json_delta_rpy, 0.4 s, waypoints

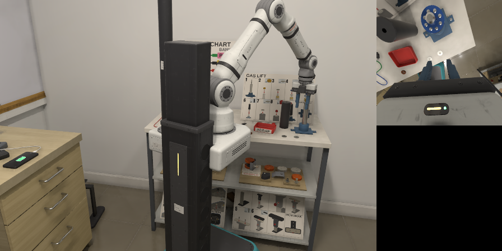R 574 -204 165, 0 1 -100, -2 -100 -1, 36. Base. Camera -992 -608 606, 76 55 -34, 58 -81 0

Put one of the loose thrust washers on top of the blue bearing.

{"arm": {"position": {"x": -22.7, "y": 1.0, "z": -122.3}, "rotation": {"roll": 0.0, "pitch": 0.1, "yaw": 0.0}}}
